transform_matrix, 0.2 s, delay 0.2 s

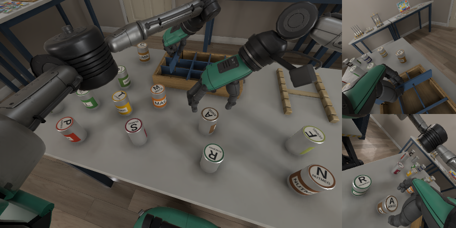R 429 11 934, 2 2 -100, -27 96 1, 74, tips 15 2 124, 24 91 125, 7 92 126, -10 40 66, -21 39 60. L 686 180 918, 25 -1 -97, -1 -100 0, 0, tips 15 -39 124, 24 -54 125, 6 -53 125, -10 -43 56, -22 -42 51. Base. Head 17 43. Camera 152 24 1244, 57 21 -79, 29 -96 -5
right matrix: -0.963 -0.270 0.018 0.429 -0.270 0.963 0.016 0.011 -0.022 0.010 -1.000 0.934; gripper: 0.074; thumb: 0.015 0.002 0.124; index: 0.024 0.091 0.125; middle: 0.007 0.092 0.126; ring: -0.010 0.040 0.066; little: -0.021 0.039 0.060
left matrix: 0.968 -0.007 0.250 0.686 -0.006 -1.000 -0.007 0.180 0.250 0.005 -0.968 0.918; gripper: 0.000; thumb: 0.015 -0.039 0.124; index: 0.024 -0.054 0.125; middle: 0.006 -0.053 0.125; ring: -0.010 -0.043 0.056; little: -0.022 -0.042 0.051
base: 0.000 0.000 0.000
head: 0.298 0.751

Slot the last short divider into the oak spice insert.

right middle: 0.007 0.092 0.125; little: -0.021 0.039 0.059
left matrix: 0.967 -0.002 0.256 0.685 -0.015 -0.999 0.051 0.181 0.255 -0.053 -0.965 0.909; thumb: 0.016 -0.057 0.117; index: 0.022 -0.046 0.122; middle: 0.006 -0.045 0.121; ring: -0.011 -0.042 0.056; little: -0.021 -0.042 0.050
head: 0.296 0.748
